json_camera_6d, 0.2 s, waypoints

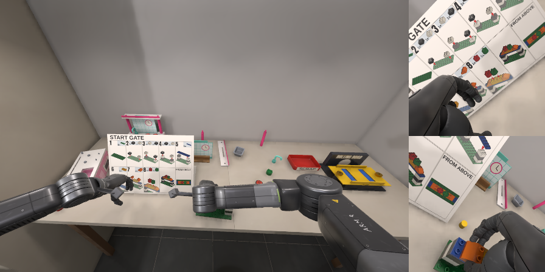R -3 273 630, 0 80 61, 13 -60 79, 27, tips 15 25 124, 24 67 125, 7 67 125, -10 43 56, -22 42 51. L -324 240 596, 0 80 60, -11 60 -79, 48, tips 15 -15 124, 23 -78 125, 6 -78 125, -10 -40 66, -22 -39 59. Base. Camera 1483, 0 -80 -60
{"right": {"position": [-0.003, 0.273, 0.630], "rotation": [-0.992, -0.077, 0.099, 0.125, -0.601, 0.789], "gripper": 0.027, "thumb": [0.015, 0.025, 0.124], "index": [0.024, 0.067, 0.125], "middle": [0.007, 0.067, 0.125], "ring": [-0.010, 0.043, 0.056], "little": [-0.022, 0.042, 0.051]}, "left": {"position": [-0.324, 0.240, 0.596], "rotation": [0.994, 0.072, -0.088, -0.114, 0.597, -0.794], "gripper": 0.048, "thumb": [0.015, -0.015, 0.124], "index": [0.023, -0.078, 0.125], "middle": [0.006, -0.078, 0.125], "ring": [-0.010, -0.040, 0.066], "little": [-0.022, -0.039, 0.059]}, "base": [0.000, 0.000, 0.000]}

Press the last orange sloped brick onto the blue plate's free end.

{"right": {"position": [-0.003, 0.273, 0.630], "rotation": [-0.992, -0.076, 0.099, 0.125, -0.600, 0.790], "gripper": 0.031, "thumb": [0.015, 0.023, 0.124], "index": [0.024, 0.069, 0.125], "middle": [0.007, 0.069, 0.125], "ring": [-0.010, 0.043, 0.055], "little": [-0.022, 0.042, 0.051]}, "left": {"position": [-0.324, 0.240, 0.596], "rotation": [0.993, 0.072, -0.088, -0.114, 0.598, -0.793], "gripper": 0.048, "thumb": [0.014, -0.014, 0.124], "index": [0.023, -0.078, 0.125], "middle": [0.006, -0.078, 0.125], "ring": [-0.010, -0.040, 0.066], "little": [-0.021, -0.039, 0.059]}, "base": [0.000, 0.000, 0.000]}
